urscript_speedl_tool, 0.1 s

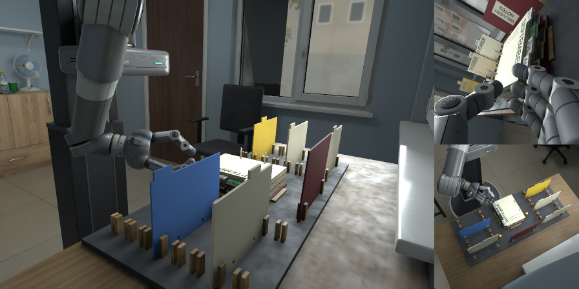R -76 250 758, 98 17 11, -11 89 -44, 11, tips 0 -18 176, 30 16 178, 0 16 178, -30 15 178. Base. Camera 342, 1 27 96, 100 -4 0

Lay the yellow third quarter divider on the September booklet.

speedl(in_tool([-0.004, -0.060, 0.014, 0.12, -0.30, -0.46]), a=5)
rq_move(237)
set_thumb([0.000, 0.000, 0.000])
set_index([0.000, 0.000, 0.000])
set_middle([0.000, 0.000, 0.000])
set_ring([0.000, 0.000, 0.000])
set_base([0.000, 0.000, 0.00])
